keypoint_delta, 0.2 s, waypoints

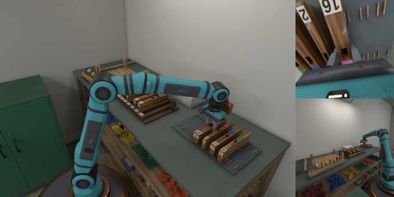R 342 685 834, 0 100 0, -58 0 82, 36. Base. Camera 1610, 0 51 86, 100 1 0

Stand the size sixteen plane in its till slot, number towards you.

R500466501479499530520499471 B500500500
